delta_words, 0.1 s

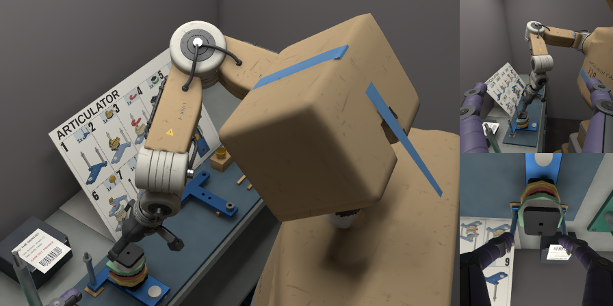R -196 913 717, -38 89 25, -56 0 -83, 58, tips 0 -38 146, 0 37 146. L -244 562 393, 44 7 90, 90 2 -44, 126, tips 0 75 146, 0 -74 147. Base. Camera 1065, 0 68 73, 100 -1 0

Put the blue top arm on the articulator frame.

R right 25 up 26 away 37 tipaway 0 close 7t500505500i500494499 L right 0 tipaway 0 B500500500
